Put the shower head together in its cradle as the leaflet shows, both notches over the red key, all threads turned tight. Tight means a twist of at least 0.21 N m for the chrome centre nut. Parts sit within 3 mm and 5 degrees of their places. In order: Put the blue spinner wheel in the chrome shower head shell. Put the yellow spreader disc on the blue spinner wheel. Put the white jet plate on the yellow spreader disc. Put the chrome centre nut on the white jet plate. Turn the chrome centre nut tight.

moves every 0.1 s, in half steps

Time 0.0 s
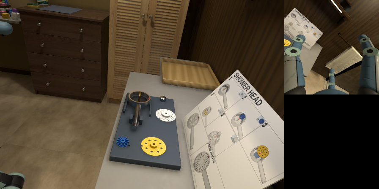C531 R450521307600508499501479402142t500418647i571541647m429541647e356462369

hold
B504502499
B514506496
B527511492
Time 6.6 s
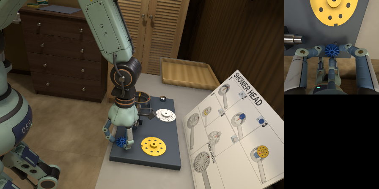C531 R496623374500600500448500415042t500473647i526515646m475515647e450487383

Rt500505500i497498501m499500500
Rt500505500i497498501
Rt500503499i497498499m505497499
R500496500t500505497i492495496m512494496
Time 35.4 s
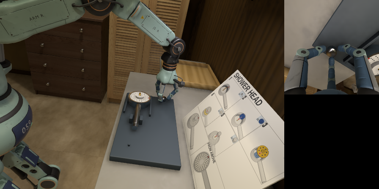C531 R540623447500600500400500493035t500475646i523513647m478513647e468519419

Rt500505500i495497500m505497500
Rt500505500i495497500m505497500
Rt500505500i495497500m505497500
Rt500502500i495497500m503499500
Rt500504498i494496497m507496497
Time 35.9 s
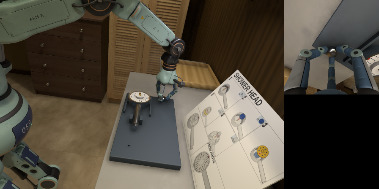C531 R540623447500600500400500493027t500479647i519511648m482510648e468519419

Rt500509496i488493493m513493493
R500498500t500513494i483490490m518490490
R500482500i484491491m516491491
R500462500i485492492
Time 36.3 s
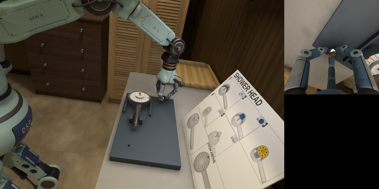C531 R540621447500600500400500493023t500480646i517510646m483509646e467518419

R497438498
R487426494
R460438485
R431462474
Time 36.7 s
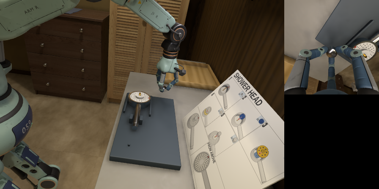C531 R536608446500600500400500493023t500480646i517510646m483509646e462507417

R415482466
R413496465
R423502469
R436502474
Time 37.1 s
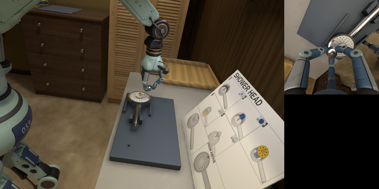C531 R518606439501600500400501493023t500480646i517510646m483509646e452492412

R455504482
R474506489
R490506496
R496506500
